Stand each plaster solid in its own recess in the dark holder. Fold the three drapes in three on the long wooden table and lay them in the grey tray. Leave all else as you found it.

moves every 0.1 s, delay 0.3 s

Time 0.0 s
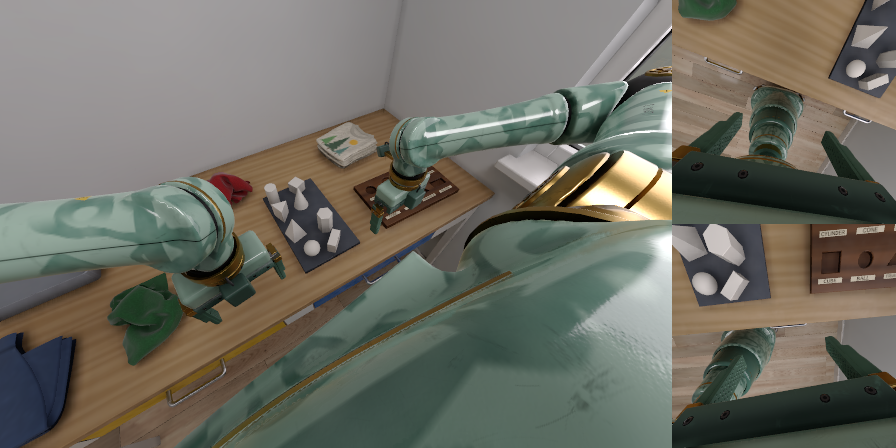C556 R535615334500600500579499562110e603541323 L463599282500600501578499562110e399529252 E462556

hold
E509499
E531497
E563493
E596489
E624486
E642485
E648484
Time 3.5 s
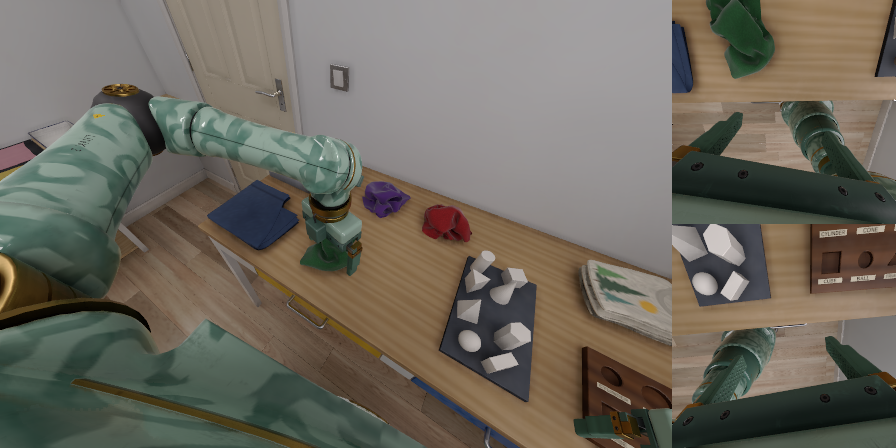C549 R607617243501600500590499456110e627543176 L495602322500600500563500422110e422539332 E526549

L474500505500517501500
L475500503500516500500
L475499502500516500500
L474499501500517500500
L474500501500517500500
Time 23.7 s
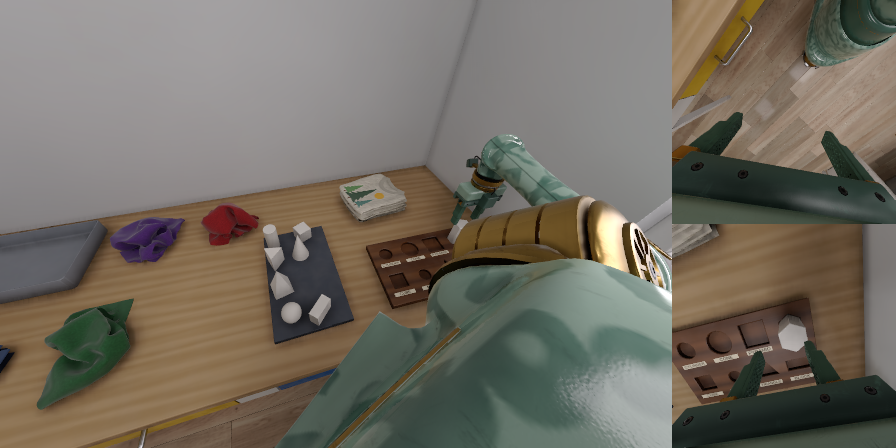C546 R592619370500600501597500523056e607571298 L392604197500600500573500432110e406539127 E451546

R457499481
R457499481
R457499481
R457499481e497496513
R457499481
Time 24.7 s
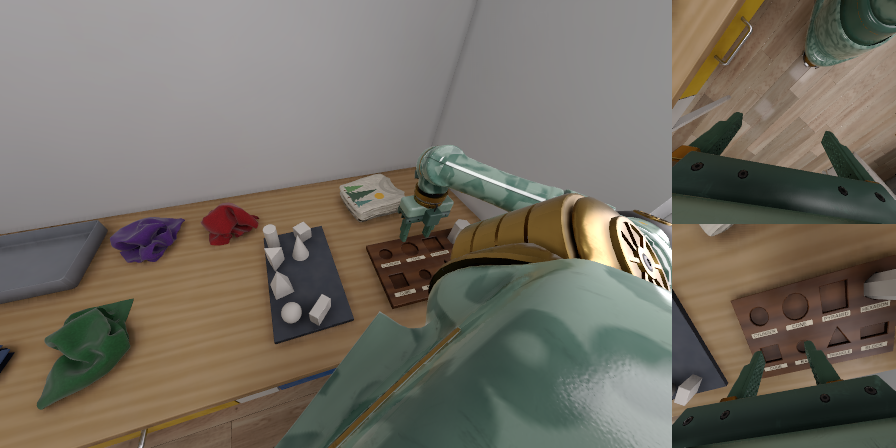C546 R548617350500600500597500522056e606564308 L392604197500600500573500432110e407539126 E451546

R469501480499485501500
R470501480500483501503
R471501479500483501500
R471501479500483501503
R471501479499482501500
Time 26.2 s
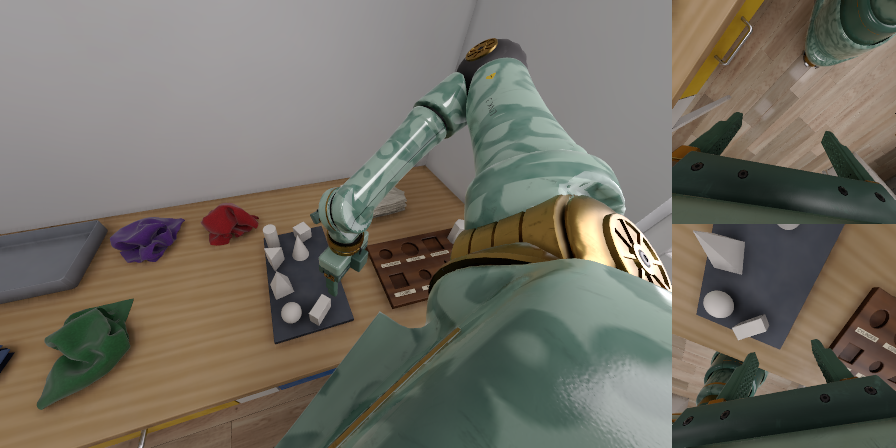C546 R501620319500600500554500584074e547522350 L392604197500600500573500432110e406539127 E451546

R487511494500500501500
R493505497
hold
R500500500
hold
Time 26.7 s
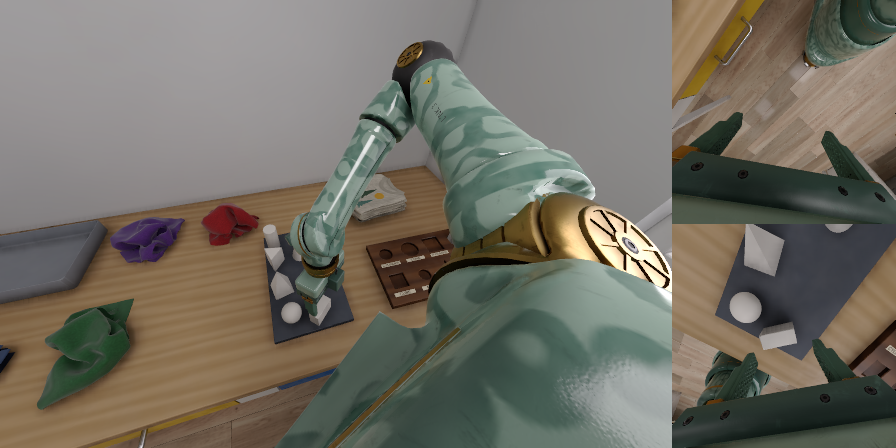C546 R491627313500600500550500587077e531525351 L392604197500600500573500432110e406539126 E451546

hold
hold
R499504499500500499500
R498510498
R498517499500499499500e482507498
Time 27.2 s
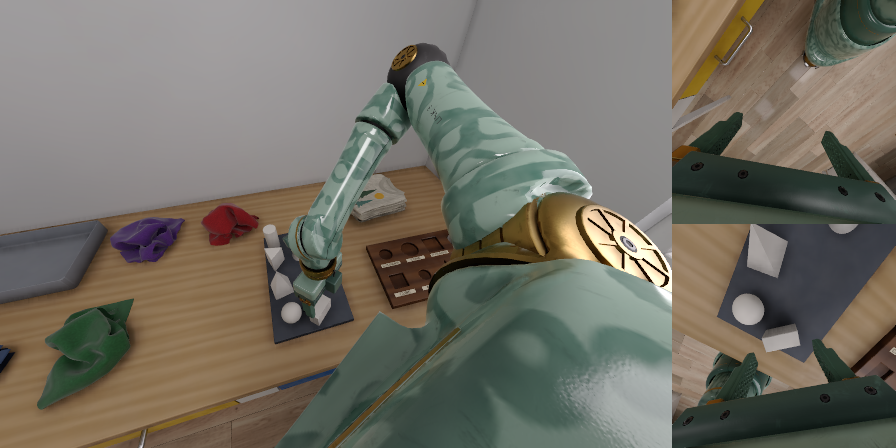C546 R491627313499600500550501587077e531525351 L392604197500600500573500432110e407539127 E451546

R499522499e474501496
R500522499e467497492
R501515500e476497493
Re489498496
hold
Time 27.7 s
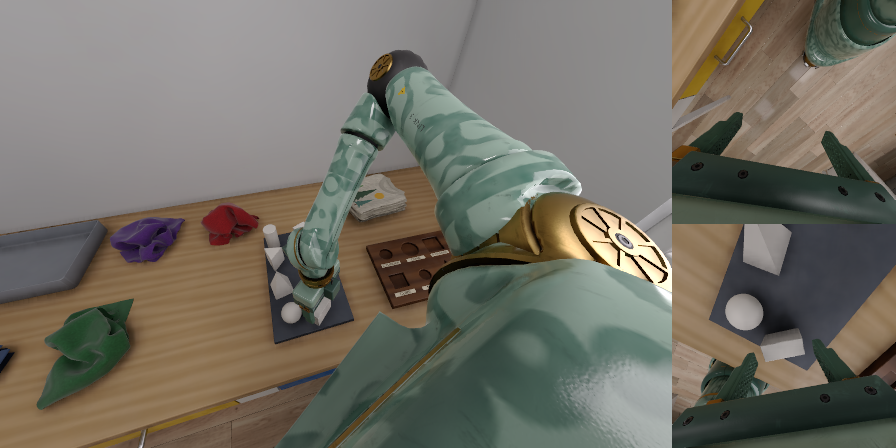C546 R490636312501600500549500587077e520526349 L392604197500600500573500432110e407539126 E451546

hold
hold
R500491500500500500473e508495502
R502481500e517492503
R509475503e525483502
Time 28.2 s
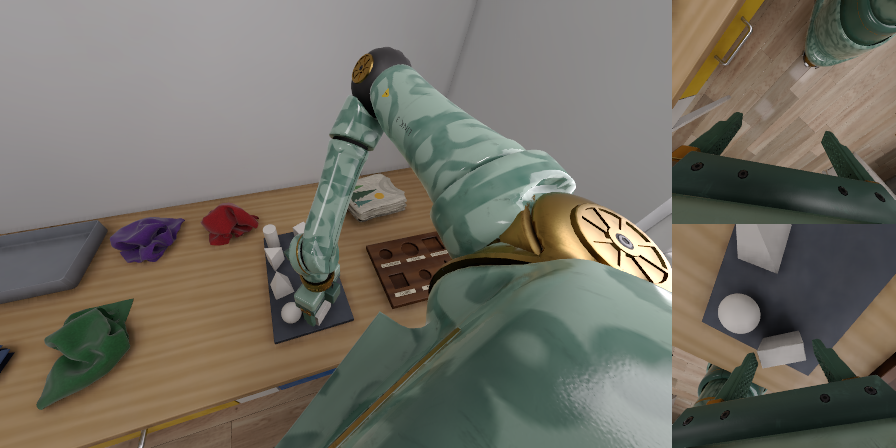C546 R490638313500600500549500587077e518525348 L392604197500600500573500432110e407539126 E451546

R517475506e531481502
R527481513500503500500e541484502
R534489518500505500500e551491502
R536495523500507500490
R536499525500509500500
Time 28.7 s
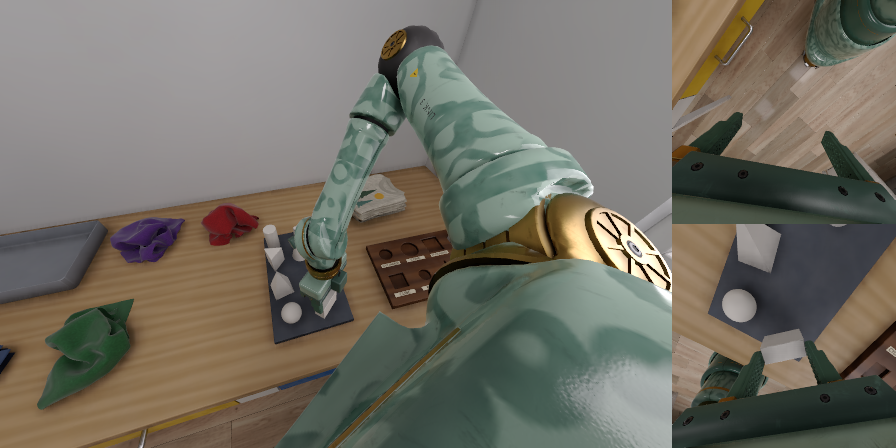C546 R497627316500600500551500586057e532518350 L392604197500600500573500432110e407539127 E451546

R536500527501509499500
R536500527501509499500
R536500527500509499500
R536501526500509500500
R538501523501509499500
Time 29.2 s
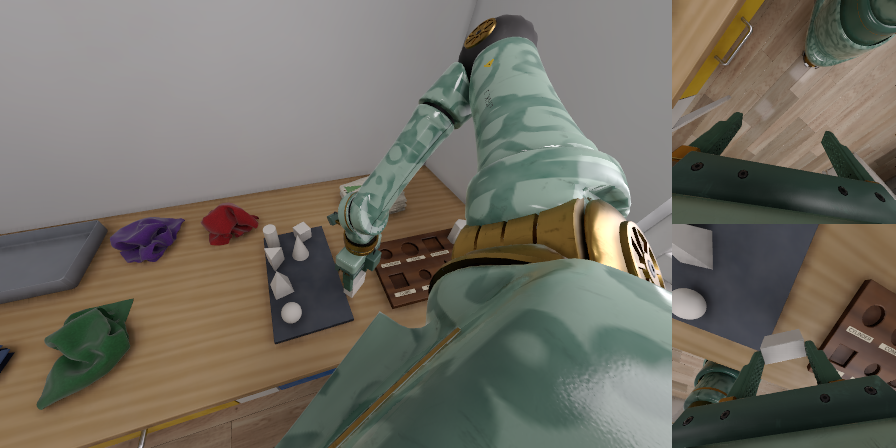C546 R516626329500600500563500578057e561517346 L392604197500600500573500432110e407539126 E451546

R540500521501510499500
R542499518500510499500
R543499515500509499500
R544499513500509499500
R544500513501509499500
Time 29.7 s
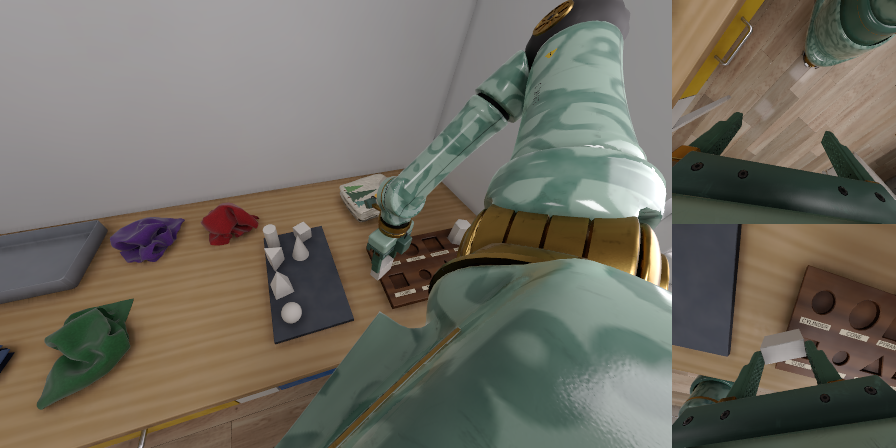C546 R536626340499600499575501566057e574510338 L392604197500600500573500432110e407539126 E451546

R543500513501509499500
R543499512500509500500
R544499510500510500500
R544499508500509499500
R544499504500509499500
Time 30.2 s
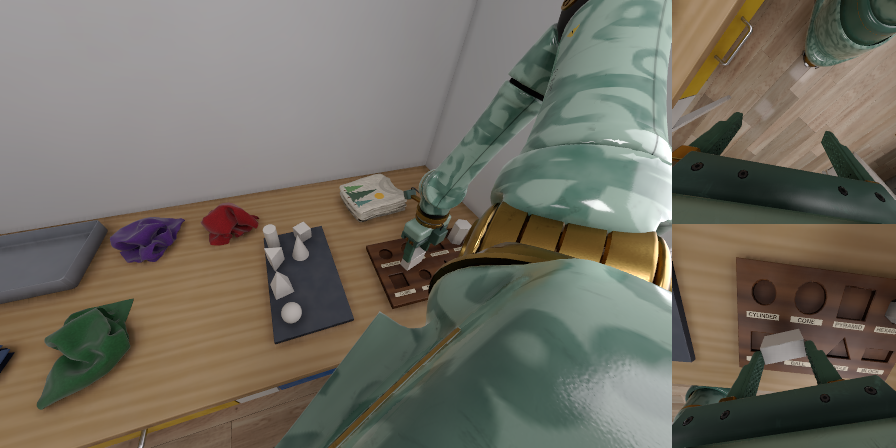C546 R558626346500600499585501553057e575502334 L392604197500600500573500432110e407539126 E451546

R544499501500509500500
R545498500500509500500
R545498500500509499500
R545499500500509499500
R544500500500508499500
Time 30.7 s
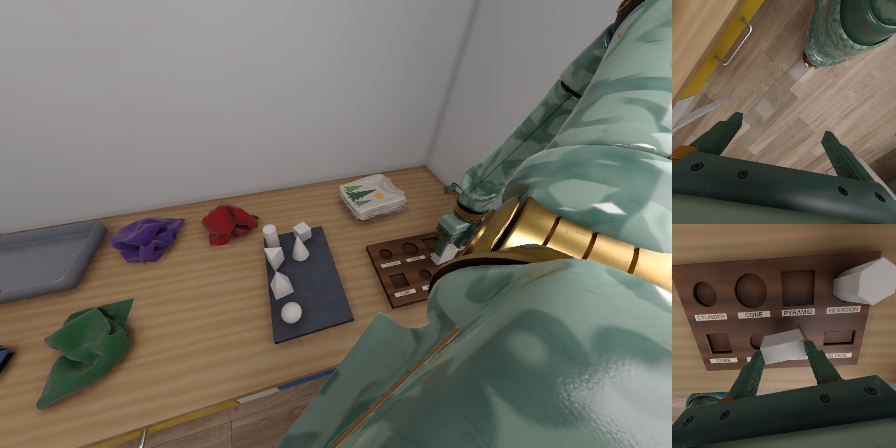C546 R582626349499600500593501538057e589503324 L392604197500600500573500432110e407539126 E451546

R538503501500506499500
R530505503500504499500
R520507503
R512508503
R505505502
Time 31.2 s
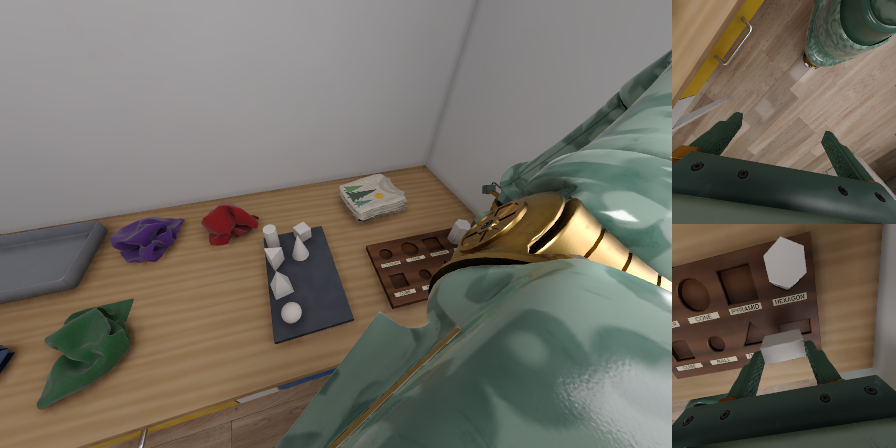C546 R602627349500600500597500525057e599508316 L392604197500600500573500432110e406539127 E451546

hold
hold
hold
R500500500
R500502501
R500504502
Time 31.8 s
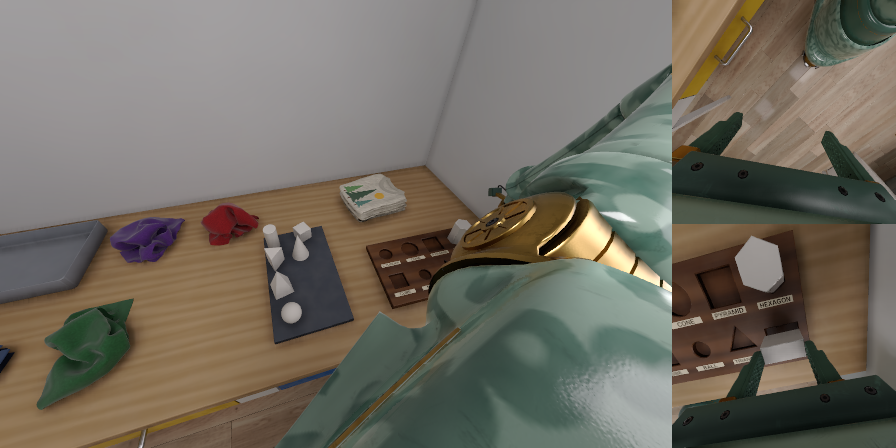C546 R605629350500600500597500525057e600510316 L392604197500600500573500432110e407539126 E451546

R500504502
R500503502
R499503501
R499504500
R500504499
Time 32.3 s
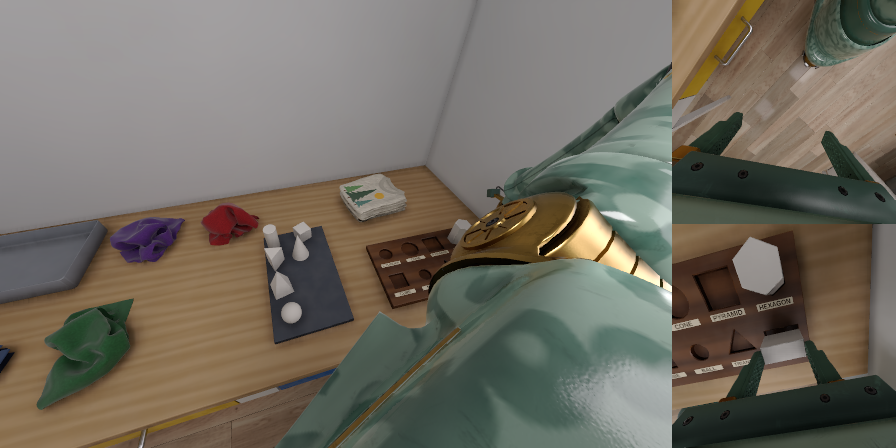C546 R605631351500600500597500525057e600512317 L392604197500600500573500432110e406539126 E451546

R501503500
R501502500
R500502500
R500502500
R500502499
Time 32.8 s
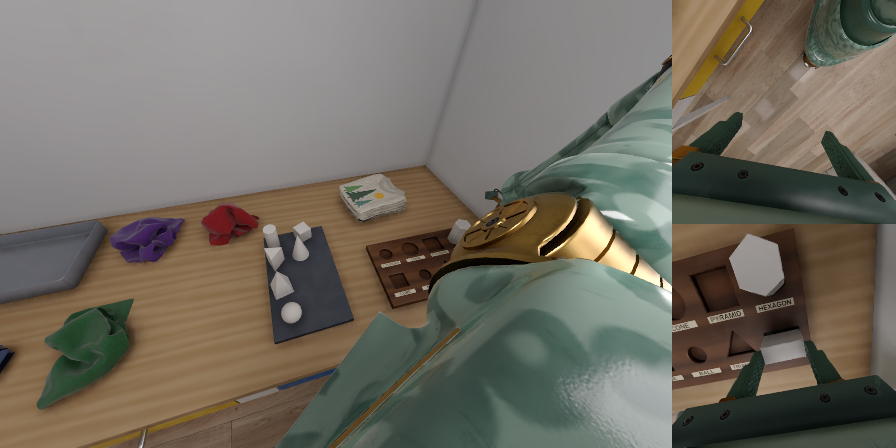C546 R605633351500600500597500525057e600514318 L392604197500600500573500432110e406539126 E451546

R500503499
R500503499
R500502500
R500502500
R500503500
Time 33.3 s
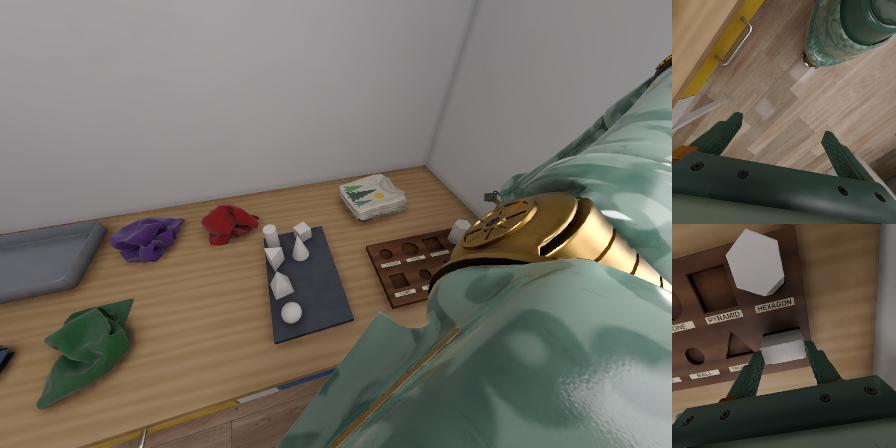C546 R605634351500600500597500525057e600515319 L392604197500600500573500432110e406539126 E451546

R500503500
R500502500
R500501499
hold
hold
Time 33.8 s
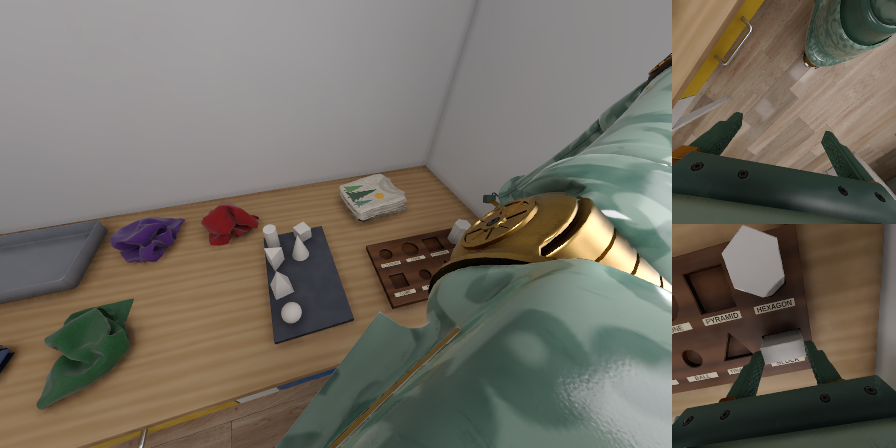C546 R605636351500600500597500525057e600516319 L392604197500600500573500432110e406539126 E451546

R500500500500499500515
hold
hold
hold
hold
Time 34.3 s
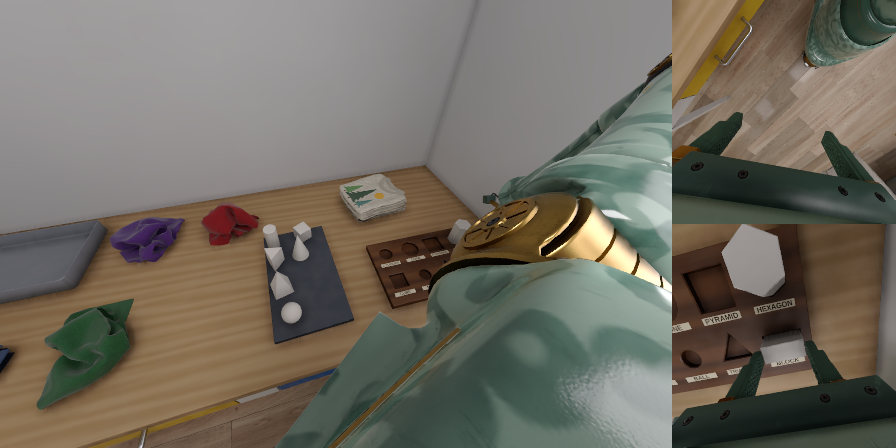C546 R605636351500600500597500526072e600516319 L392604197500600500573500432110e407539126 E451546

hold
R500495499
R500488499
R496481500
R492478499
R492482499
R494488499
R497495500
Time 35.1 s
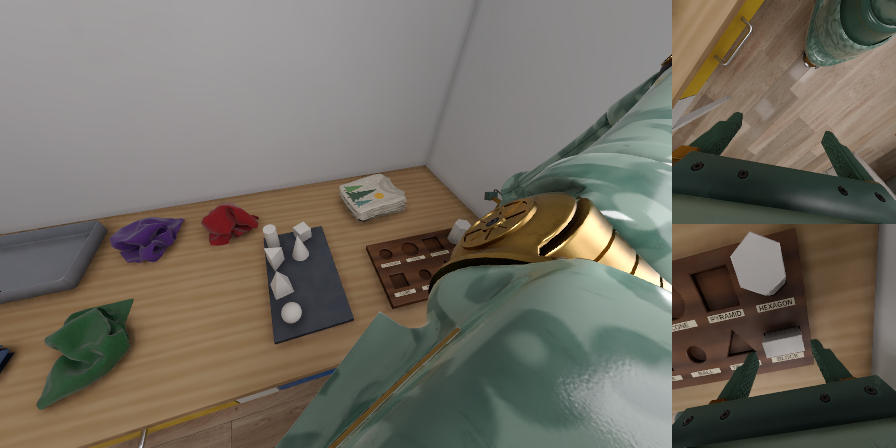C546 R604630351500600500597500526072e599510317 L392604197500600500573500432110e406539127 E451546

R499498500
hold
hold
Re504502496
R500500500e510506490
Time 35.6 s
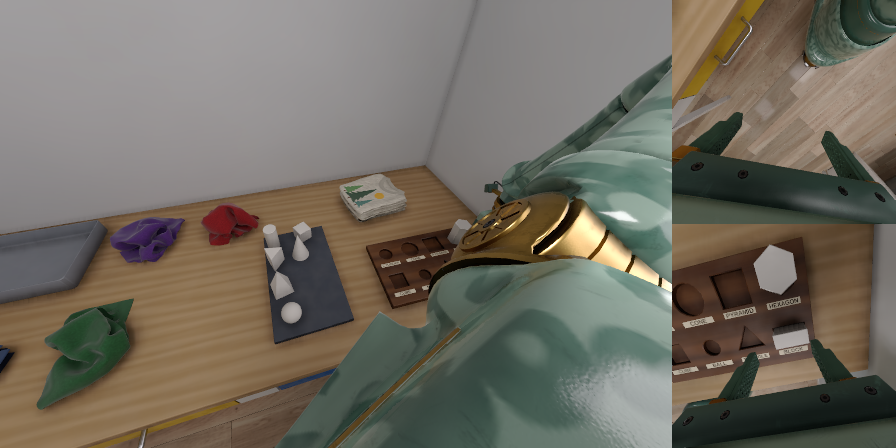C546 R602626350500600500597500526072e599508316 L392604197500600500573500432110e406539126 E451546

Re515510485
R500500500e517512481
Re517515480
Re517517480
R500499501e516519480
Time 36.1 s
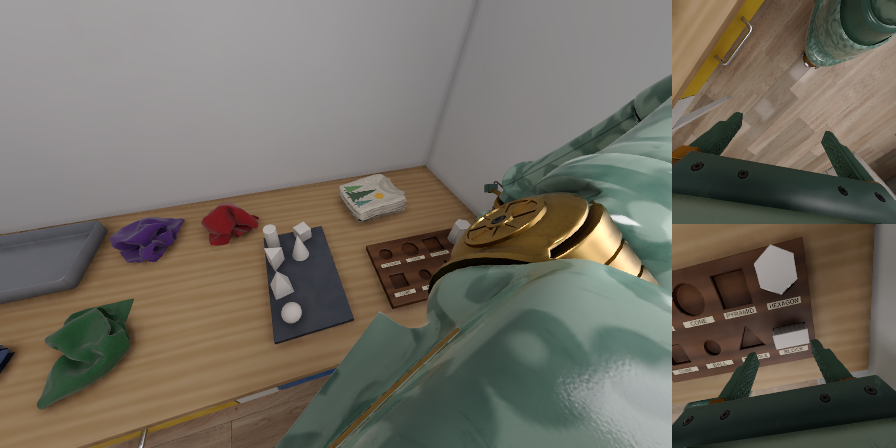C546 R602626350500600500597500526072e604511310 L392604197500600500573500432110e406539127 E451546

Re515521480
Re515524478
Re514527478
Re512529478
R499500501e510532479
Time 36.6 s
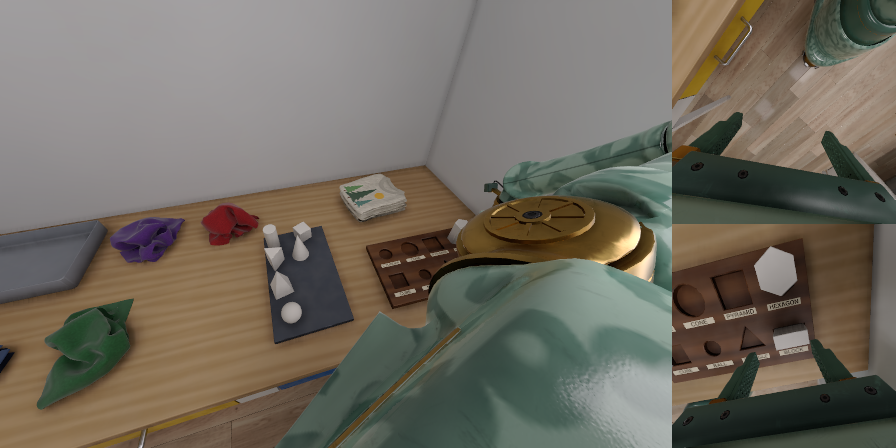C546 R602626350500600500597500525072e612522299 L392604197500600500573500432110e407539126 E451546

Re508534479
R500499501e505536482
Re503537482
Re501538482
Re498539484
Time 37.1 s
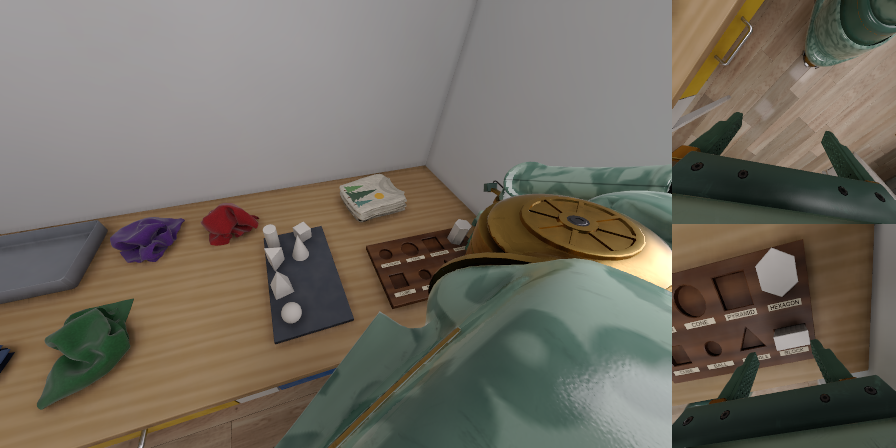C546 R602626350500600500597500525072e617538288 L392604197500600500573500432110e407539126 E451546

R500500501e494542488
Re492540490
hold
hold
hold
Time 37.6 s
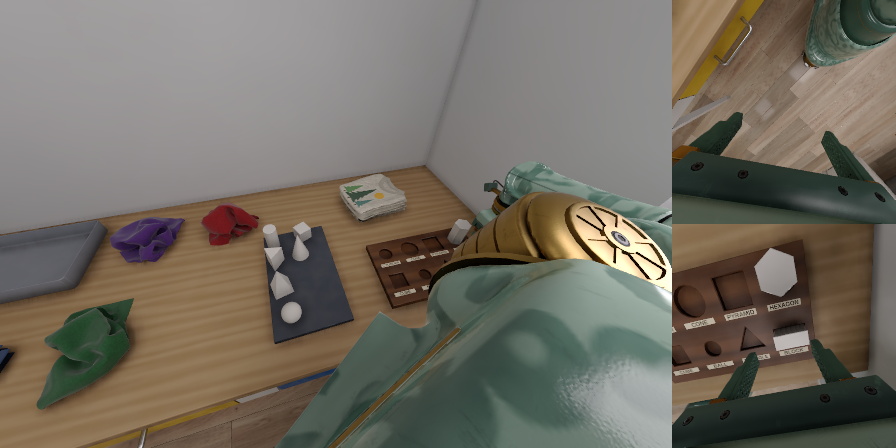C546 R602626350500600499597501525072e615559281 L392604197500600500573500432110e407539126 E451546

hold
R491497499
R481494498500499500500e504484505
R469492497500498500500e506472511
R459491496500498500500e504476515
R454492497500498500500
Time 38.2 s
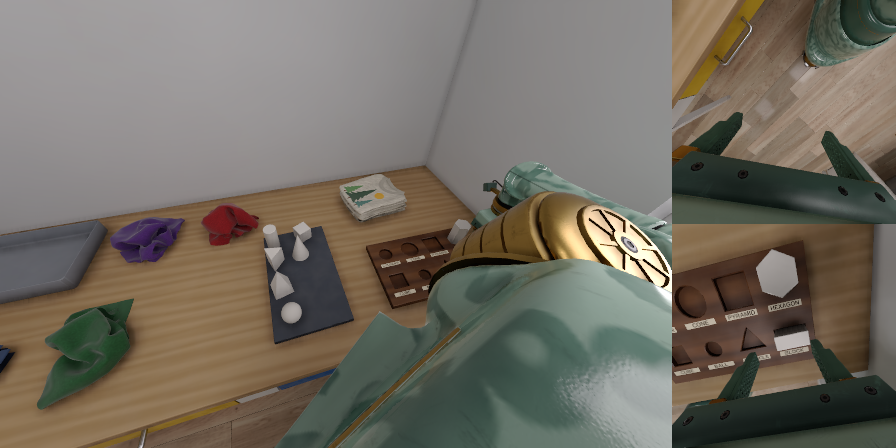C546 R599626350500600499597500525072e615558281 L392604197500600500573500432110e406539127 E451546

R454494500500497501500
R454496503500497501500e495495528
R453497504500497501500e492498532
R453497505e489497535
R454496505500498500500e486497538
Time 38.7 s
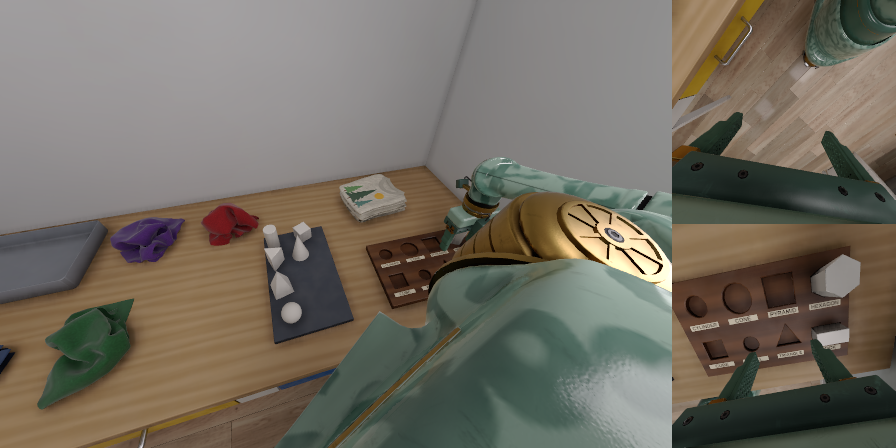C546 R578622350500600500595500530072e615550293 L392604197500600500573500432110e406539127 E451546

R454496506500497500500e483495540
R454497505500497501500e480494540
R454498504500497501500e478493539
R454498501e474493539
R454497496500497500500e472492537
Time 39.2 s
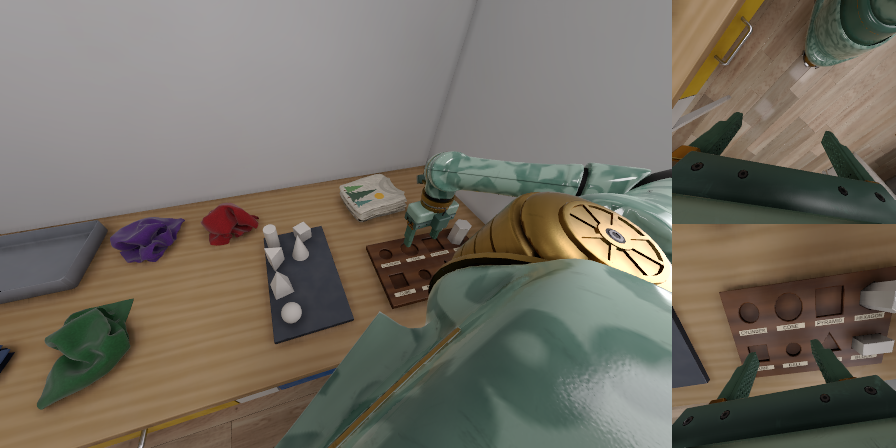C546 R553620353501600500594499534072e608548313 L392604197500600500573500432110e406539127 E451546

R455498490500497500497
R456498487500497501500
R456499485500498501497
R456499485500498501500
R456499486500497501500
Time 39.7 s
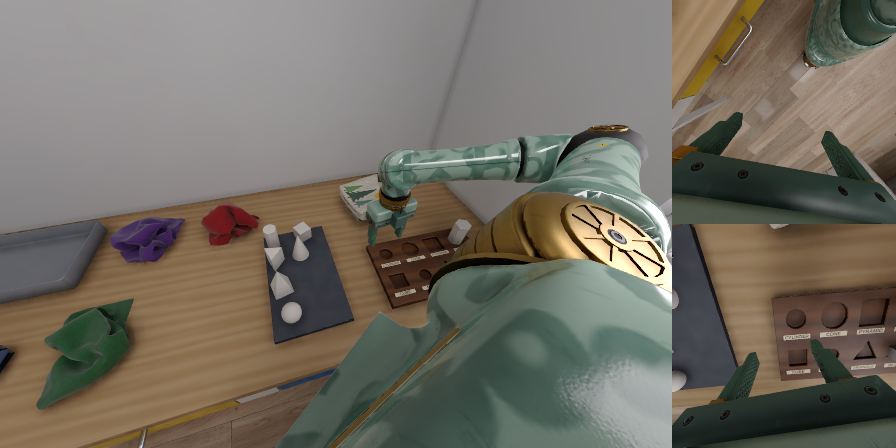C546 R529619351501600500592499538069e593543332 L392604197500600500573500432110e407539126 E451546

R456499486500497500500
R456499486500497500500e451488524
R455498486500497501497e450490519
R455498487500498501500e451492515
R456499486499498501500
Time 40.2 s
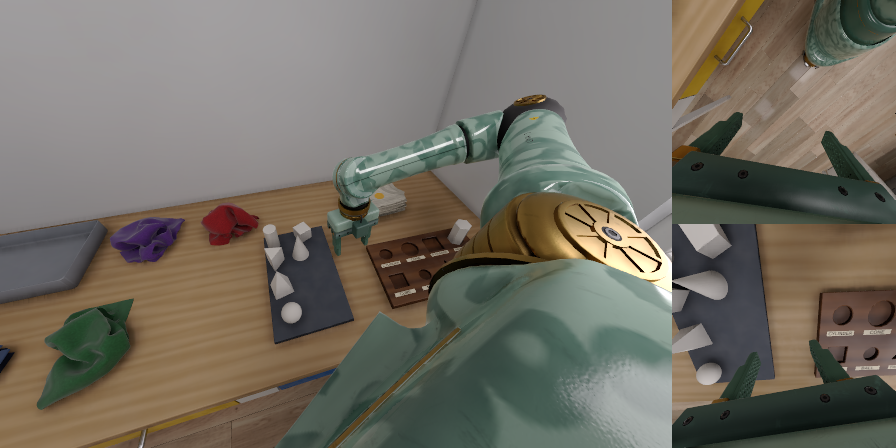C546 R505619344501600500590499543068e569538347 L392604197500600500573500432110e406539126 E451546

R456500486500497500500
R456500486500497500500
R457501486500498501500
R462504488500499501500
R469507490
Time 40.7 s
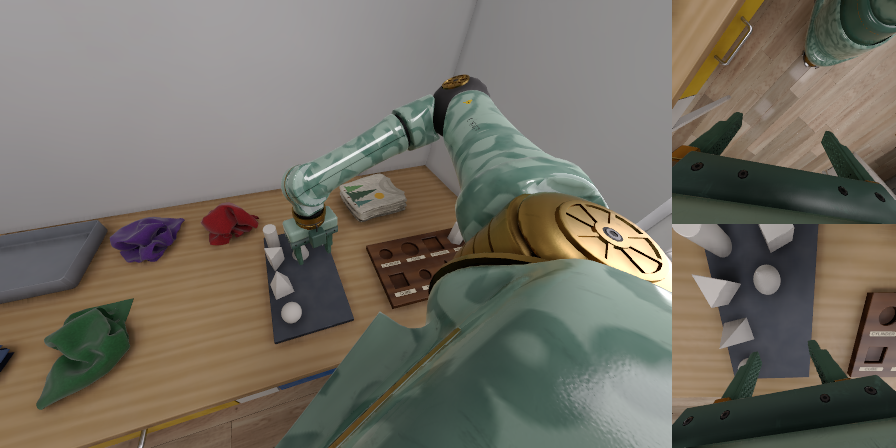C546 R482619336501600500588499547065e543535352 L392603197500600500573500432110e407539126 E451546

R477507493
R484506495
R491503497
hold
hold
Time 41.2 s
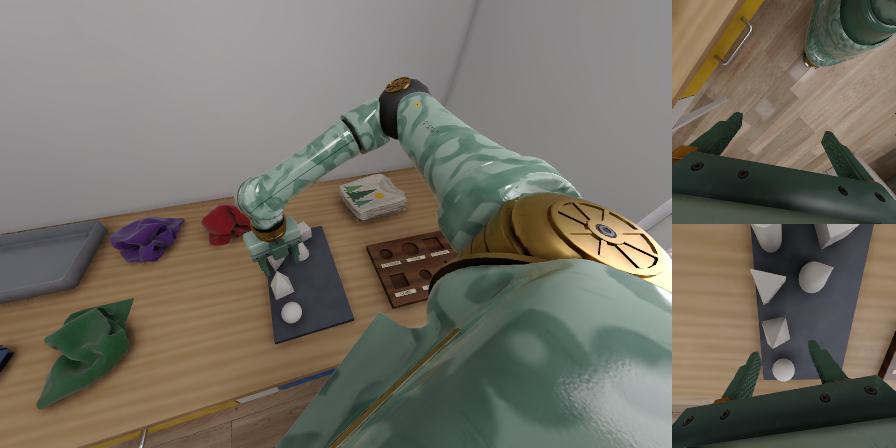C546 R465622331501600500588499548065e526537351 L392603197500600500573500432110e407539126 E451546

hold
hold
R500505500
R500511499
R500517499500501500500
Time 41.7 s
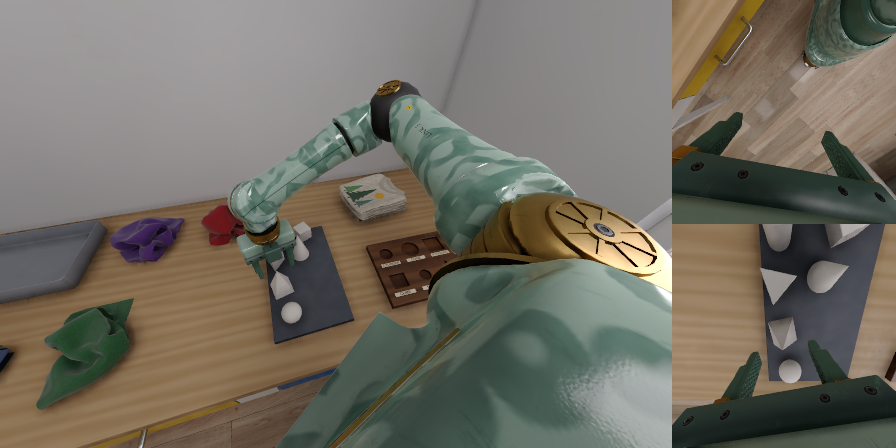C546 R463622331500600500588500548065e525537351 L392603197500600500573500432110e407539126 E451546

R500521499
R500524499
R501523499
R501521500
R501518500
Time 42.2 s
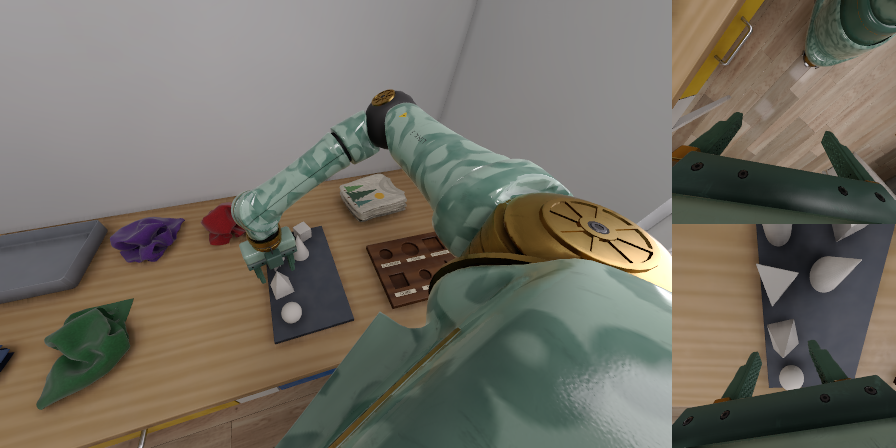C546 R463630331500600500588500547065e523542351 L392603197500600500573500432110e407539126 E451546

R500513500500500501500
R500509499
hold
R500501500
hold
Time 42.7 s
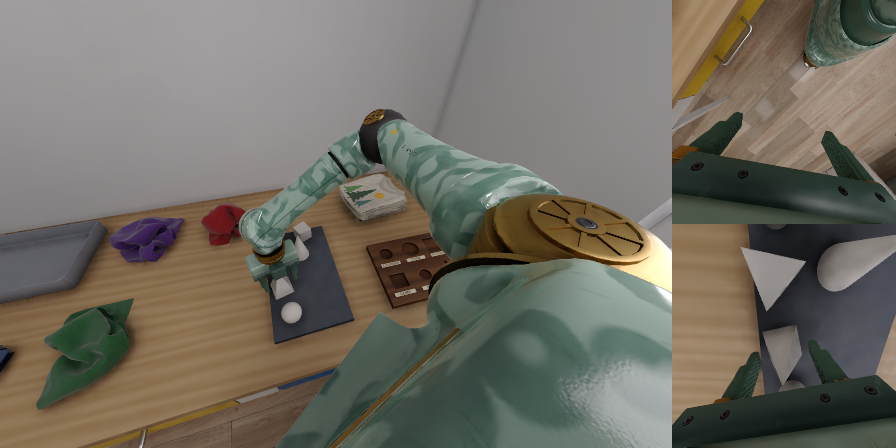C546 R463640330500600500588500547065e522548350 L392603197500600500573500432110e407539126 E451546

R500499500500500500464
hold
hold
R501500500
hold
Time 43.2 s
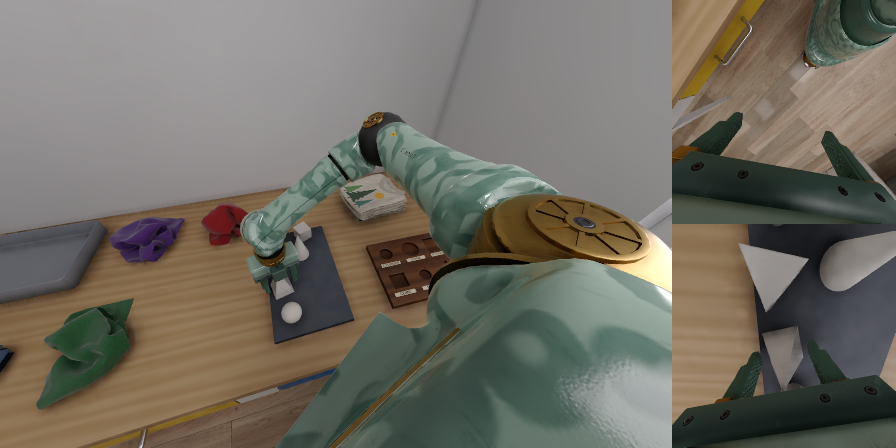C546 R463640330500600500588500547039e522548350 L392603197500600500573500432110e407539126 E451546

hold
R501497500
R501494500
R500490500
R500489500
R500490500
R501493500
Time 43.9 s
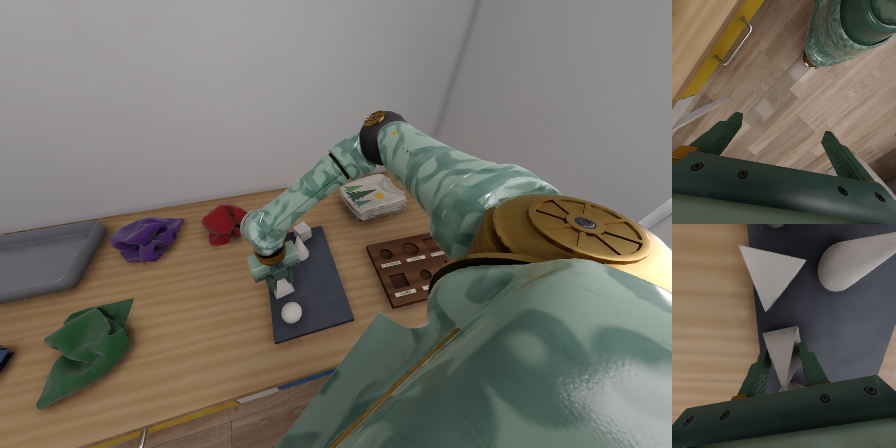C546 R463639331500600500588500547039e522547350 L392603197500600500573500432110e407539126 E451546

R501496500
hold
hold
hold
R503493501
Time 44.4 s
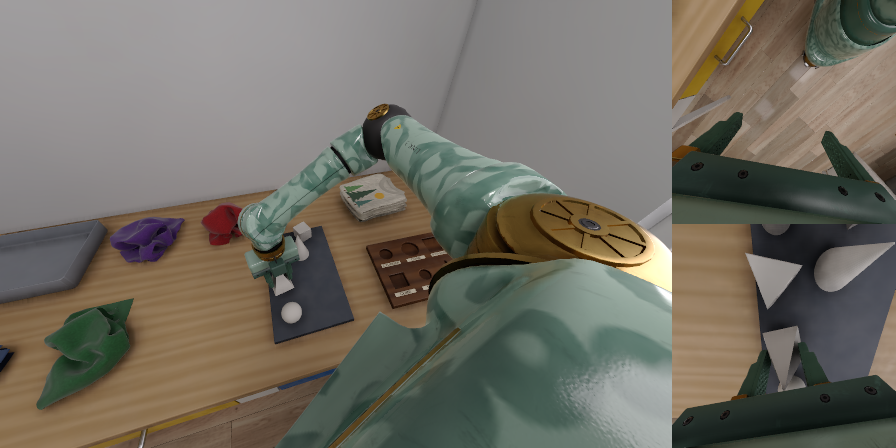C546 R463635331500600500588500547039e523545350 L392603197500600500573500432110e407539126 E451546

R508486502
R519483506
R530485510500501500500
R538491514500502500500e540490504
R542496515500503499500
